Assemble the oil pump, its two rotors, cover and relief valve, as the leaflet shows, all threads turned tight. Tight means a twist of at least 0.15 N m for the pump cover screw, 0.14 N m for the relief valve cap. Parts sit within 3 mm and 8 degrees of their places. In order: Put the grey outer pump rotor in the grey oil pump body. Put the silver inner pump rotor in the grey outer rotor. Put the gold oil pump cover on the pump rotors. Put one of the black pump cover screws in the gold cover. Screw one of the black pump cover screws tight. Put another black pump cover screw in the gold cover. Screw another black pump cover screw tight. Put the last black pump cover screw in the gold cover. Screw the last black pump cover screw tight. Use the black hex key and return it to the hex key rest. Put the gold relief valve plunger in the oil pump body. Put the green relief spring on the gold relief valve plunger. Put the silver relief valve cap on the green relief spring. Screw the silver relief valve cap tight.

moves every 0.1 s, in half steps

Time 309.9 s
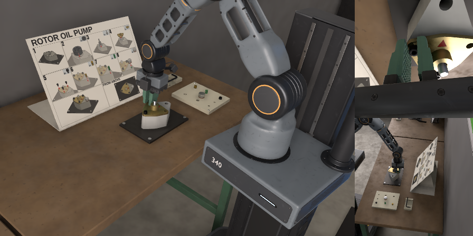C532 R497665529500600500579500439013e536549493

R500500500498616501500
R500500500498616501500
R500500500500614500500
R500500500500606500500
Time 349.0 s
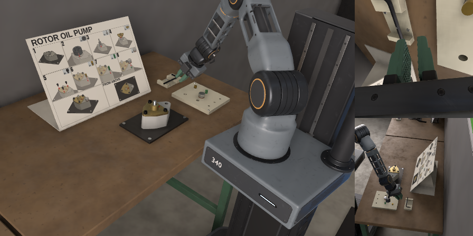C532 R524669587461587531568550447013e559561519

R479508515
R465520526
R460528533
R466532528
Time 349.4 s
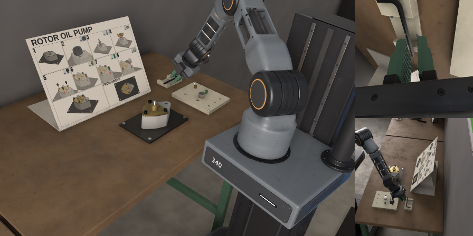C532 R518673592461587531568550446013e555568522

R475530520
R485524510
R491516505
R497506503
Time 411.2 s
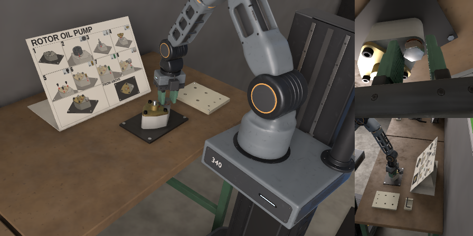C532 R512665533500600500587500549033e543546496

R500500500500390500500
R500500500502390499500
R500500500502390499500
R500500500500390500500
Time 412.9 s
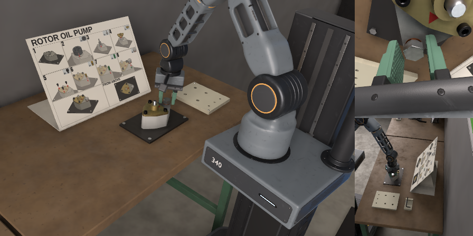C532 R512665533500600500400500502033e543546496

hold
hold
hold
hold
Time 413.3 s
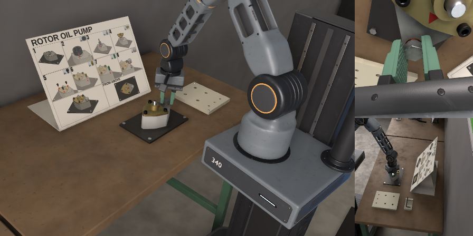C532 R512665533500600500400500502023e543546496

R500500500500508500500
R500500500500544500500
R500500500500584500500
R500500500500604500500
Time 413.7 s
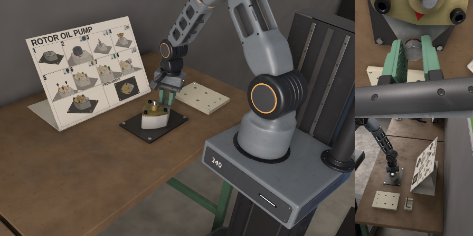C532 R512665533500600500405500532023e543546496

R500500500500606500500
R500500500500606500500
R500500500498606501500
R500500500498606501500
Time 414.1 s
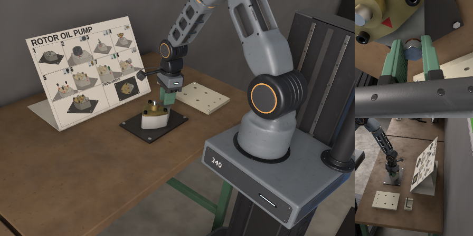C532 R512665533500600500464500593023e543546496

R500500500498608501500
R500500500498608501500
R500500500498606501500
R500500500500606500500
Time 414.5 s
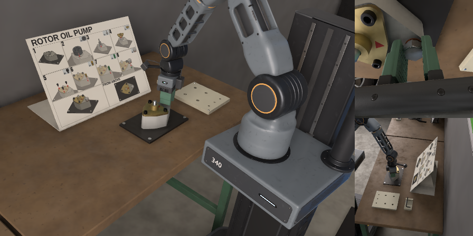C532 R512665533500600500541500591023e543546496

R500500500500608500500
R500500500498606501500
R500500500498606501500
R500500500498608501500
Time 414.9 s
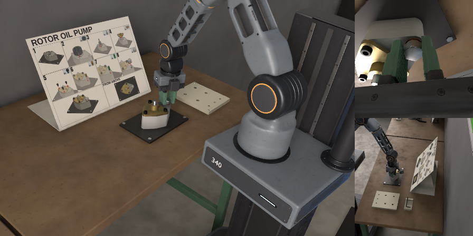C532 R512665533500600500590500544023e543546496

R500500500498608501500
R500500500498606501500
R500500500498606501500
R500500500500606503500
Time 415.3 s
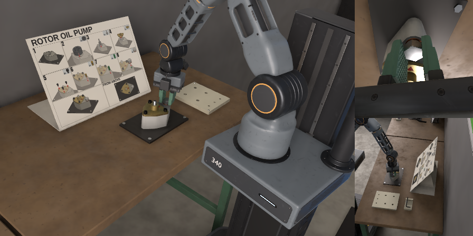C532 R512666533500600500591500459023e543546496

R500500500501606502500
R500500500500608500500
R500500500498608501500
R500500500501606502500
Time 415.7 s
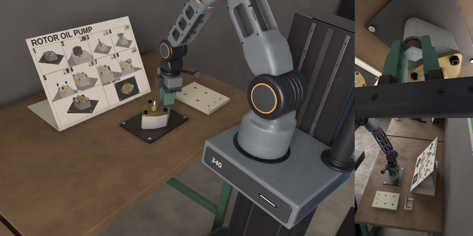C532 R512666533500600500535500406023e543546496

R500500500500604500500
R500500500498594501500
R500500500500580500500
R500500500500558500500
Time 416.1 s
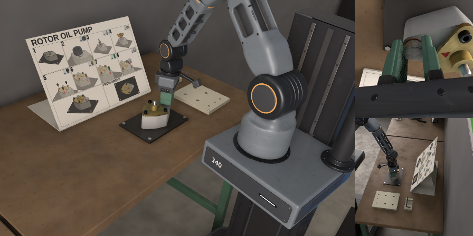C532 R512666533500600500478500403023e543546496

R500500500500540500500
R500500500500522500500
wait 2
R500500500500504500515
hold
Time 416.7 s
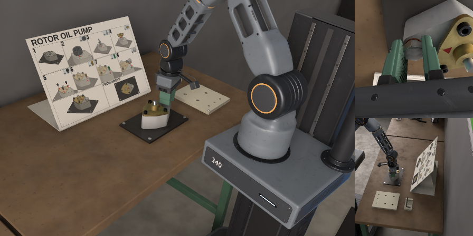C532 R511666533500600500462500408023e543546496

hold
hold
hold
hold
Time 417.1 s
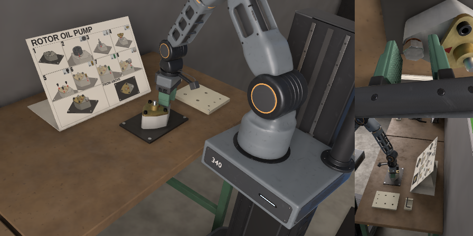C532 R511666533500600500460500408038e543546496

R500498500
R500490500
R502476499
R503452497
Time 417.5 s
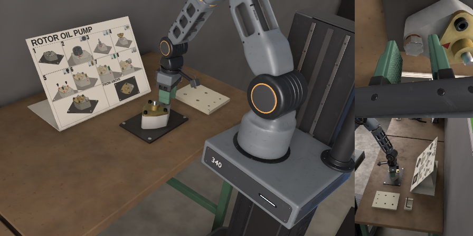C532 R512662533500600500460500408038e544545495

R505432493500500500532
R516422482
R527426467
R532436463
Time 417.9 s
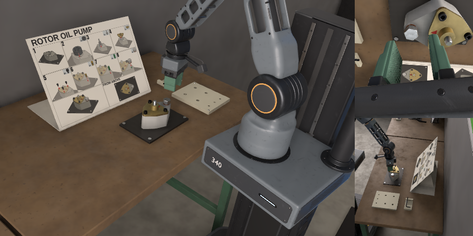C532 R515648529500600500460500408039e552536485

R527450467
R516464479
R508478491
R503490497
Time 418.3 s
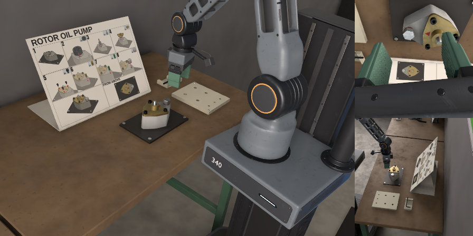C532 R519640524500600500460500408070e559531477

R500496500
hold
hold
hold
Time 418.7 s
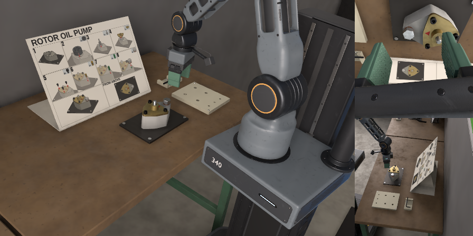C532 R519639524500600500460500408070e559531477

hold
hold
hold
hold
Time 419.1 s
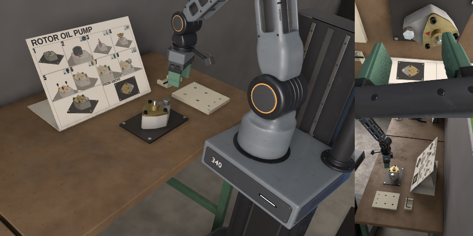C532 R519639524500600500460500408070e559531477

done
